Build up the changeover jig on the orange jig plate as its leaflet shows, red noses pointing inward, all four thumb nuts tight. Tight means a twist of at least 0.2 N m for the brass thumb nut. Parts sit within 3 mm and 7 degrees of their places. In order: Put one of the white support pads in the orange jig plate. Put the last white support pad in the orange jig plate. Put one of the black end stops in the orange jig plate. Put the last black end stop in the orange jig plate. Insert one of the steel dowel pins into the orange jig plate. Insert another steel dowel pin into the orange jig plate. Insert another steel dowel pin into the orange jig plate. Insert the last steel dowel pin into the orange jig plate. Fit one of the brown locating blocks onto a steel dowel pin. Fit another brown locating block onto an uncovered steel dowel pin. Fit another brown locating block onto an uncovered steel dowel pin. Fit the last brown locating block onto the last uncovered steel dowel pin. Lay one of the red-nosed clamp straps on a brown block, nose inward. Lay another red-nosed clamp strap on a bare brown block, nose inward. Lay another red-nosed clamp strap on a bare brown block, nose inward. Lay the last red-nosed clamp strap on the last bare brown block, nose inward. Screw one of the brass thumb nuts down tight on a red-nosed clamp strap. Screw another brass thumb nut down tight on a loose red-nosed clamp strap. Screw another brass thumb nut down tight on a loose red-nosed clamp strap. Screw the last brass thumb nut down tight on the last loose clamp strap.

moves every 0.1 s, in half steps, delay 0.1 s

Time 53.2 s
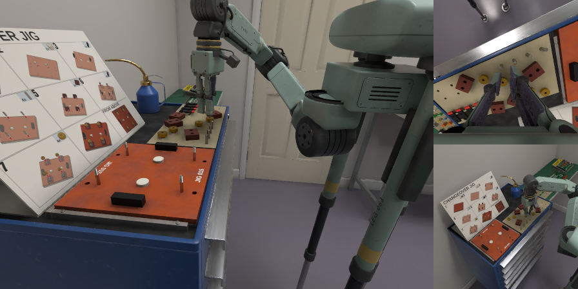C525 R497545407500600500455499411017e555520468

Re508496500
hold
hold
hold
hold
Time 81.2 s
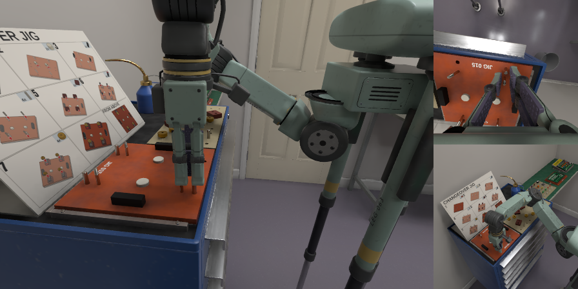C525 R492548328500600500503500400016e498515414

R503474524500492500500
R503486548500488500500
R503496572500484500500
R506500596500482500500
R507500616501482499500e545520599
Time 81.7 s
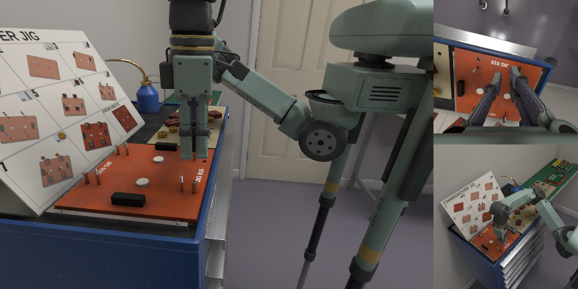C525 R493543340499600499513499401016e500516421

R507500624501482499500e573502611
R508500623501484499500e584500607
R509500626501484499500e592504601
R507502621501482499500e599502588
R506508604503482500500e596498572
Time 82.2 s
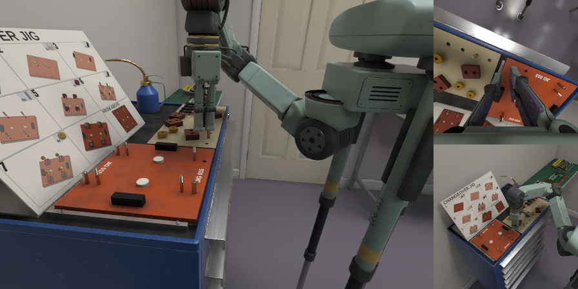C525 R495543376500600499531499405016e524520454

R506514580503484500500e582496552
R503514554501488499500e554502532
R502508531501492499500e524508516
R499506513
R500504503500498500500
